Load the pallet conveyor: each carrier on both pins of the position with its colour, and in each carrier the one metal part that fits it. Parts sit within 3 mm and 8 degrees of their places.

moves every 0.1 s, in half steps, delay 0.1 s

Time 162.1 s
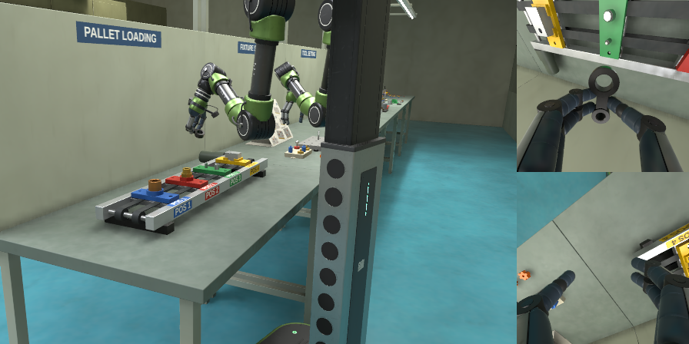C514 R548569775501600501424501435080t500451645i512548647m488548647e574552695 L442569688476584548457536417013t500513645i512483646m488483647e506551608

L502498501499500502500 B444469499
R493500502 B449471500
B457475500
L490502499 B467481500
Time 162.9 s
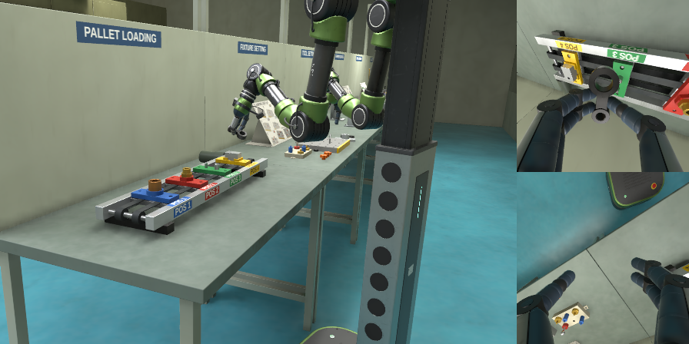C514 R587569770500600500424500435080t500451645i512548647m488548647e611551691 L481568683475584548457534417013t500513645i512483646m488483647e542551604

hold
hold
hold
hold
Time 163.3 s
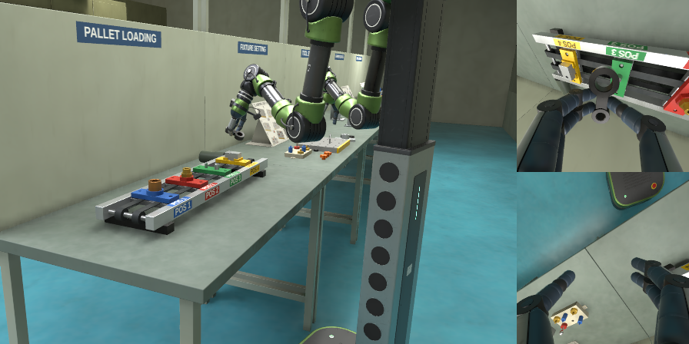C514 R584569770500600500424501435080t500451645i512548647m488548647e610551691 L478569683476585548457535417013t500513645i512483646m488483647e542551604

hold
hold
hold
L492520501493500496500
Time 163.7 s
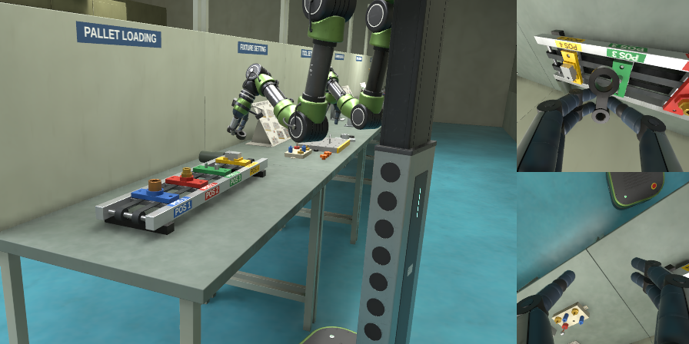C514 R586569770500600500424500435080t500451645i512548647m488548647e610551691 L480569683475584548457535417013t500513645i512483646m488483647e542551604

L485544503484502491500
L471582509468502482500
L452608519457500476500
L433612532451498474500
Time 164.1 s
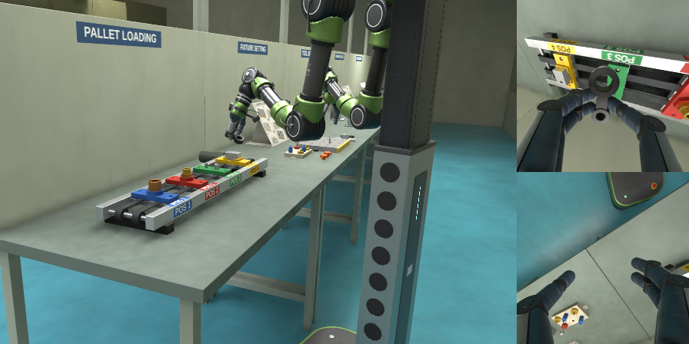C514 R586569770500600500424500435080t500451645i512548647m488548647e610551691 L477575683479589541458530414013t500513645i512483646m488483647e540550607

L418596543453496472500
L411570548460498476500
L410550546469498478500
L427534535479500484500
